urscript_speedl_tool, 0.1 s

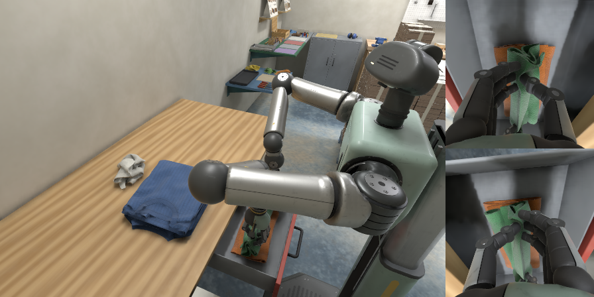R 228 819 812, 3 100 0, 92 -3 -39, 3, tips 0 -7 142, 23 6 144, 0 13 147, -23 7 145. L 151 820 626, 3 100 -1, -91 3 41, 5, tips 0 9 143, 23 -8 145, 0 -13 147, -23 -7 145. Base. Camera 1635, 2 55 83, 100 -3 0

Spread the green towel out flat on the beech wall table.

speedl(in_tool([0.000, -0.032, -0.069, 0.28, 0.03, 0.01]), a=5) # right
rq_move(255) # right
set_thumb([0.000, 0.000, 0.000]) # right
set_index([0.000, 0.000, 0.000]) # right
set_middle([0.000, 0.000, 0.000]) # right
set_ring([0.000, 0.000, 0.000]) # right
speedl(in_tool([0.004, 0.035, -0.064, -0.26, 0.00, 0.00]), a=5) # left
rq_move(255) # left
set_thumb([0.000, 0.000, 0.000]) # left
set_index([0.000, 0.000, 0.000]) # left
set_middle([0.000, 0.000, 0.000]) # left
set_ring([0.000, 0.000, 0.000]) # left
set_base([0.000, 0.000, 0.00])
